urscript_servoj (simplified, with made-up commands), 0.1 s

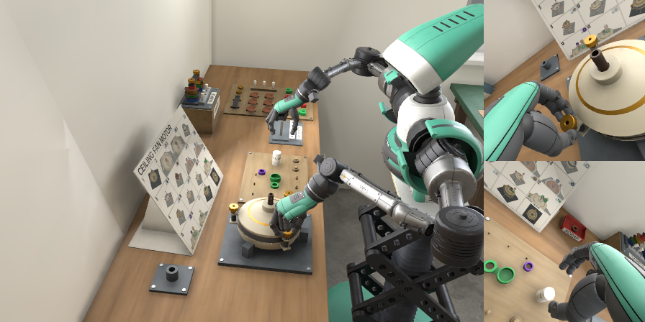R joints 97 75 -84 136 61 -76 63, 442 -208 151, 0 1 -100, 100 1 0, 51, tips 15 14 124, 23 80 125, 6 80 125, -10 40 66, -22 39 60. L joints 127 88 -124 141 52 -72 71, 411 276 103, -1 1 -100, -98 -19 0, 19, tips 16 -30 124, 24 -64 125, 5 -63 125, -10 -40 59, -21 -39 54. Torso joints 234. Base. Camera 455 1283 926, 7 -85 -52, -99 -10 3
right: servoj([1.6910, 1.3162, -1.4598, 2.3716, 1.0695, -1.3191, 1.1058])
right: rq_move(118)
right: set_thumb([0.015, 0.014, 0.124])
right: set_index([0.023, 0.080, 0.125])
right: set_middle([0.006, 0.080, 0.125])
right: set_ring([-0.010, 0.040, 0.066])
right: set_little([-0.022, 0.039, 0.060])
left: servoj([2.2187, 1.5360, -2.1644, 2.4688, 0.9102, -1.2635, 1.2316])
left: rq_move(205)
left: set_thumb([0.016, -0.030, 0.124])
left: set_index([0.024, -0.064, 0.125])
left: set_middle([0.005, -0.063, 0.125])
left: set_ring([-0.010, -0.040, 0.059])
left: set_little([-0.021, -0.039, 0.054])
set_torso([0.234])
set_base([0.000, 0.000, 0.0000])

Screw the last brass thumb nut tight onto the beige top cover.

right: servoj([1.6902, 1.3164, -1.4608, 2.3711, 1.0683, -1.3183, 1.1056])
right: rq_move(119)
right: set_middle([0.006, 0.079, 0.125])
right: set_little([-0.022, 0.039, 0.059])
left: servoj([2.1949, 1.6624, -2.1198, 2.3972, 1.1454, -1.0174, 0.6041])
left: rq_move(244)
left: set_thumb([0.016, -0.046, 0.119])
left: set_index([0.022, -0.055, 0.122])
left: set_middle([0.006, -0.055, 0.122])
left: set_ring([-0.010, -0.041, 0.058])
left: set_little([-0.021, -0.040, 0.053])
set_base([0.000, 0.000, 0.0002])
